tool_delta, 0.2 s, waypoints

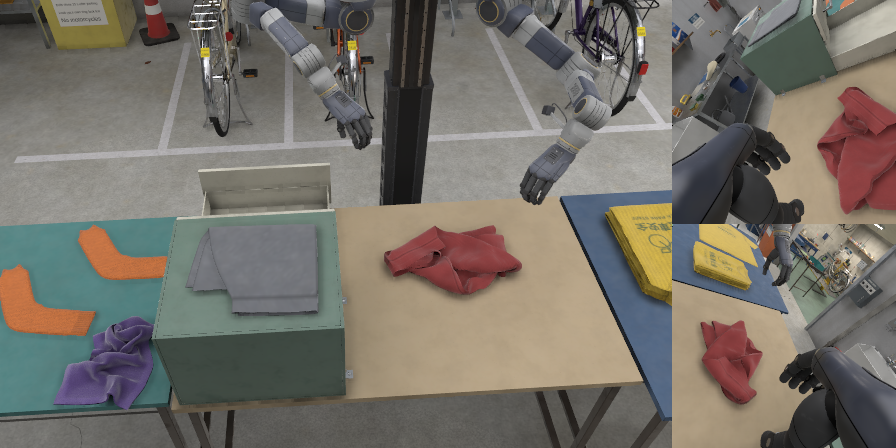R 28 988 1312, 8 100 -6, 80 -10 -60, 60, tips 15 10 124, 21 84 125, 4 85 125, -12 85 121, -28 87 109. L 496 1057 1161, -1 100 0, 83 0 56, 44, tips 15 -17 124, 21 -77 125, 4 -77 125, -13 -77 122, -27 -79 110. Base. Camera 2181, -2 71 70, 100 2 0

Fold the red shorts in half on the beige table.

R500496500500500500501t500500500i500500500m500500500r500501500l500500500 L503499499500500500501t500500500i500501500m500501500r500500500l500500500 B510511499
